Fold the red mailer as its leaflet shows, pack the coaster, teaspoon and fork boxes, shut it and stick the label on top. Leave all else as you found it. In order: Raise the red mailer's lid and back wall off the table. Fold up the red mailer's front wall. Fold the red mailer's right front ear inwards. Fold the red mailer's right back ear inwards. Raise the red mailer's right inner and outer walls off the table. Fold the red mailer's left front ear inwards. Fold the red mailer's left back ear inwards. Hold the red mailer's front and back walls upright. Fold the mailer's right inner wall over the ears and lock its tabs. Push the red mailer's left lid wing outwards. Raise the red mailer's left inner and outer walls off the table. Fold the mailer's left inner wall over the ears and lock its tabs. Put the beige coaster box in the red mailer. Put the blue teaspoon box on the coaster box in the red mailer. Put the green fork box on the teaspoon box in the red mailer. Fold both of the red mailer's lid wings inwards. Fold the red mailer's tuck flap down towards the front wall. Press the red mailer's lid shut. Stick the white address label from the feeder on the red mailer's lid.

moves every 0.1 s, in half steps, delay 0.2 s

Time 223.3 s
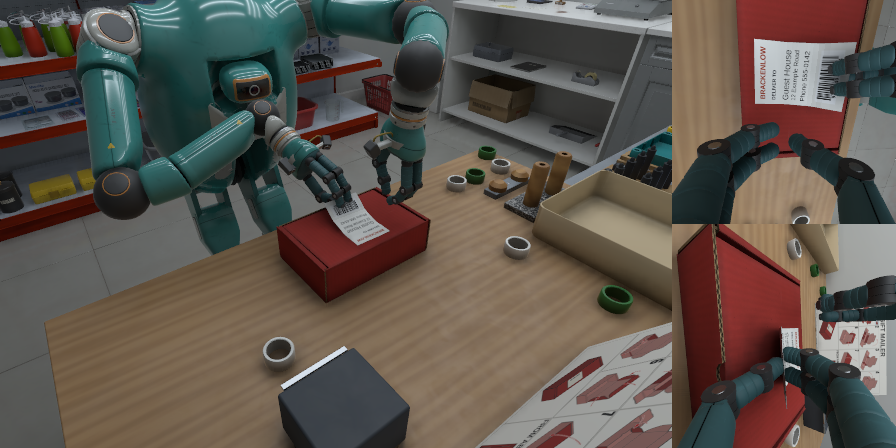C535 R501607423566552445531415457000t500492645i512506646m488506647e404593410 L524599417490598514442482579009t500513645i512487646m488488646e540538484

L461548473
L475546481
L487532490
L497518497
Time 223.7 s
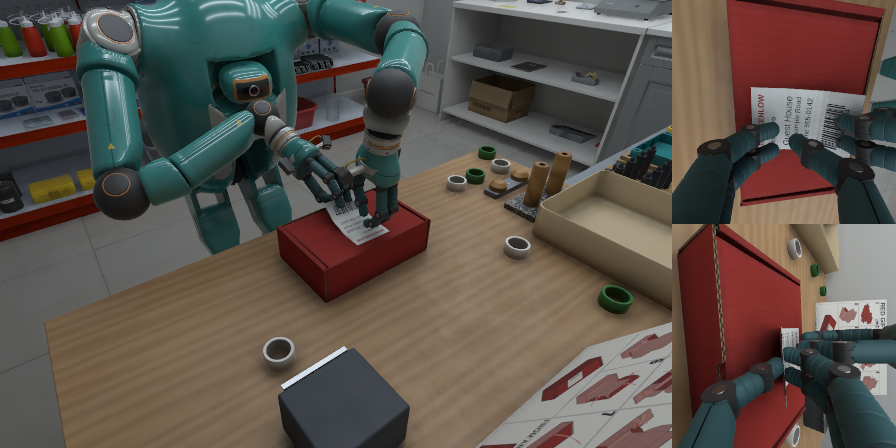C535 R501607423566552445531415457000t500492645i512506646m488506647e405593410 L514607410490598515442482580009t500513645i512487646m488488646e531543476

hold
Ri500493497
Lm500498501
L499506502
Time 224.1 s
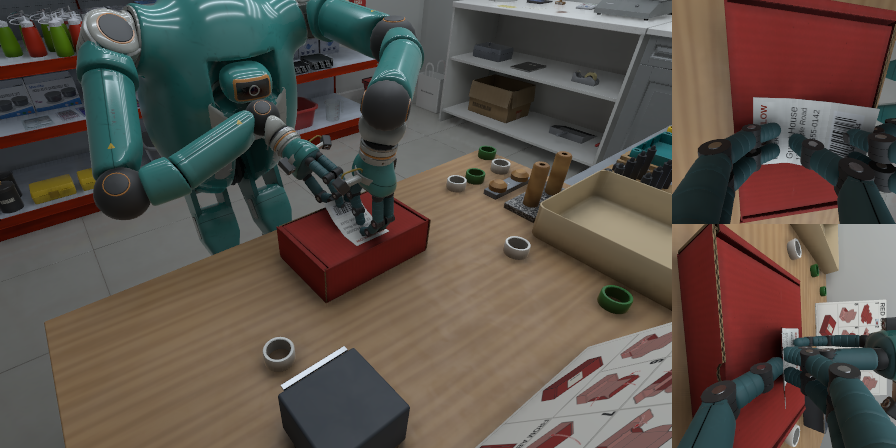C535 R501607423566552445531415457000t500492645i512506646m488506646e405593410 L513609409490599514442483580008t500513645i512489646m488489646e528545474

L499510502
L499516502i500497501m500497501
L499518502i500497502
L498520504i500496502m500496502
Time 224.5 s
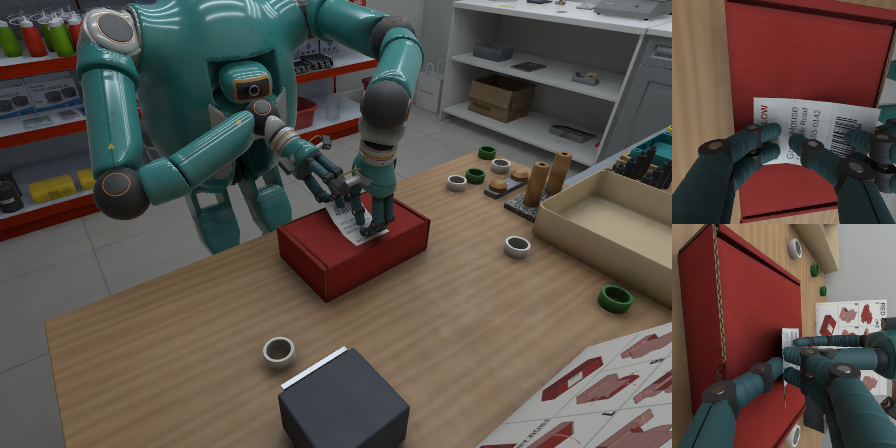C535 R500607423566552445531415457000t500492645i512506646m488505646e404593410 L513609409490599514442483580007t500513645i512489645m488489645e528545474

L498520504i500495503m500495503
L498522504i500494504m500494504
Lt500501501i500493504m500493504
Li500492504m500492504
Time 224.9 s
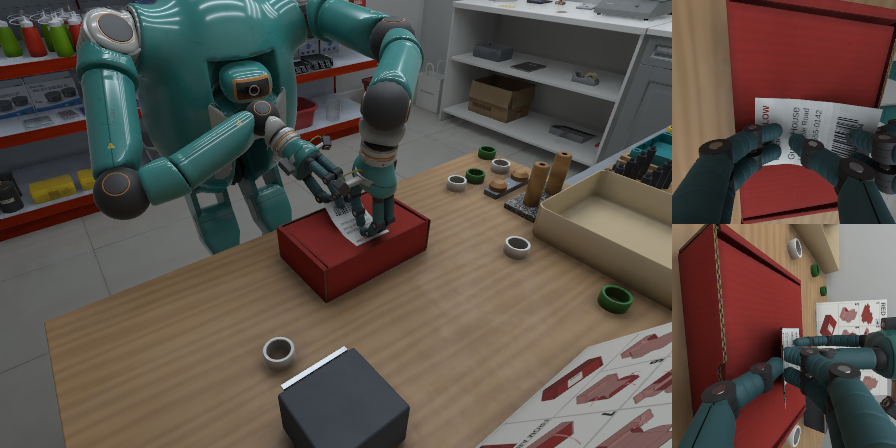C535 R500607423566552445531415457000t500492645i512506646m488505646e404593410 L514610409490599513442484580006t500513645i512491645m488491645e528546474

Rm500496498 Li500491504m500491504
Li500490505m500490505
Rt500505498i500494498m500497499 Li500489505m500489505
Rt500502499i500498499m500499499
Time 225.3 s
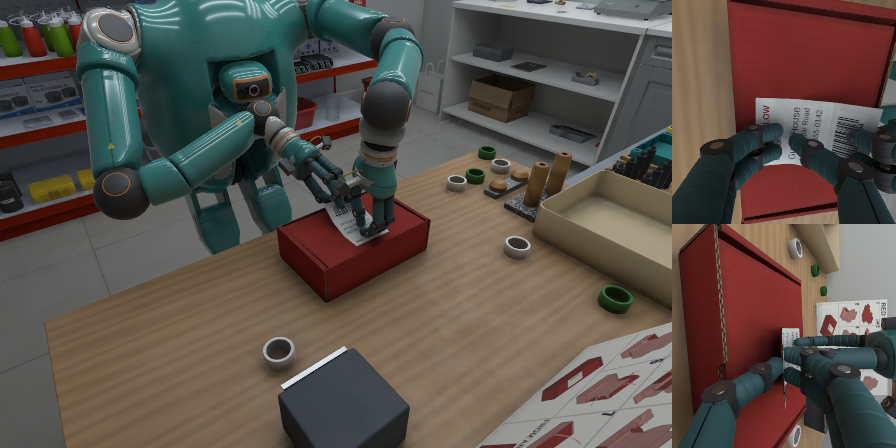C535 R500607423566552445531415457000t500492645i512506646m488505646e404593410 L514610408490599513442484580005t500513645i512491645m488491645e528546474

Rt500499500i500501500m500501500 Li500488505m500488505
Rt500498500i500502500m500502500 Li500487505m500487505
Rt500496500i500504500m500503500
Rt500496500i500505500m500505500 Li500486505m500486505
